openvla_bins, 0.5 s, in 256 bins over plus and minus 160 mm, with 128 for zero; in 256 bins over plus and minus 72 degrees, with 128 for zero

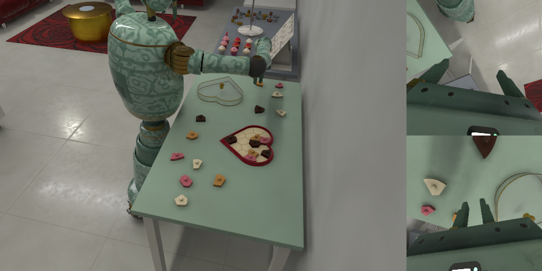R 303 -301 1632, -1 75 66, -90 28 -33, 26. L -199 -710 1714, -1 74 67, -61 -53 58, 110. Base. Camera 1842, 1 -74 -67

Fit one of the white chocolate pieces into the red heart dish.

174 186 88 128 117 119 88 128 128 128 128 128 128 255 128 128 128
